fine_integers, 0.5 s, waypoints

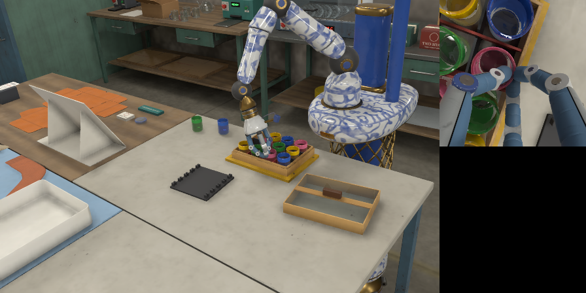R 423 -106 69, 2 40 -92, 99 -10 -3, 1, tips 0 -10 146, 7 4 146, -6 4 145. Base. Camera 1552 794 887, -62 -62 -47, -68 73 -8
42321,-10587,6922,-20971,-18837,-4110,135,0,-995,14644,747,408,14558,-644,399,14540,0,0,0

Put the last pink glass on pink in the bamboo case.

42316,-10585,6937,-20976,-18836,-4107,898,0,-1367,14572,1045,612,14476,-1039,600,14550,6,-8,0
